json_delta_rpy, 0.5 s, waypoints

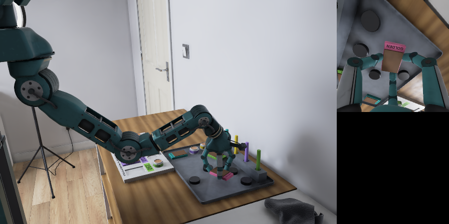R 641 -112 54, 1 0 -100, -100 -9 -1, 51, tips 0 -34 152, 29 17 152, -30 17 152. Base. Camera 170 -941 618, 31 89 -32, 94 -34 -6

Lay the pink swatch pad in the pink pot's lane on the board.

{"arm": {"position": {"x": -99.1, "y": 178.8, "z": 7.8}, "rotation": {"roll": 0.1, "pitch": 0.3, "yaw": 23.2}, "grip": 0.25, "thumb": {"thumb_x": 0.0, "thumb_y": 13.5, "thumb_z": -4.4}, "index": {"index_x": -15.0, "index_y": -8.8, "index_z": -6.2}, "middle": {"middle_x": 15.1, "middle_y": -8.5, "middle_z": -5.6}}}
